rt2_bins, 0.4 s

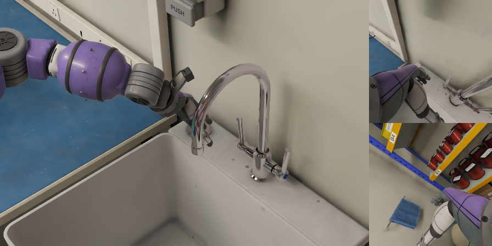R 521 30 1109, 62 78 -10, 75 -62 -21, 96, tips 15 -12 123, 21 106 124, 4 106 125, -13 107 122. L 461 612 994, 62 -10 -78, 28 -90 33, 96, tips 15 10 123, 22 -105 125, 3 -102 126, -13 -100 124. Camera 722 -377 1923, -23 72 -66, 96 26 -5

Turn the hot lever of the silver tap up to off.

0 128 128 128 128 128 128 0 128 128 128 128 128 128 128 128 128 128 128 128 97 117 142 134 131 129 0 128 128 128 128 128 128 128 128 128 128 123 127
